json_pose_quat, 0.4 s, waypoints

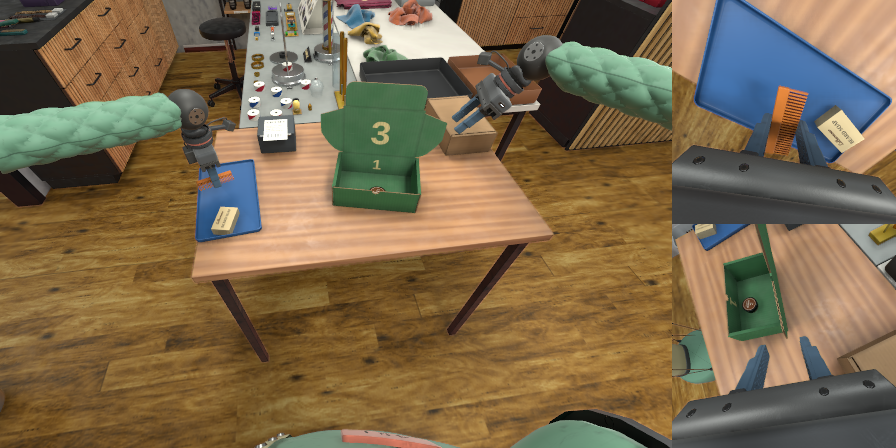R 843 -389 201, 12 58 -80, 98 -20 0, 44. L 818 278 75, -1 0 -100, -91 -41 0, 34. Head -5 50. Camera 141 -8 667, 63 -5 -77, -8 -100 0
{"right": {"position": [0.843, -0.389, 0.201], "rotation": [0.197, -0.736, -0.600, -0.242], "gripper": 0.044}, "left": {"position": [0.818, 0.278, 0.075], "rotation": [0.001, 0.840, -0.542, -0.003], "gripper": 0.034}, "head": [-0.079, 0.872]}

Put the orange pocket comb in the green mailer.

{"right": {"position": [0.844, -0.389, 0.201]}, "left": {"position": [0.819, 0.275, 0.096], "rotation": [0.001, 0.840, -0.542, -0.002], "gripper": 0.026}}
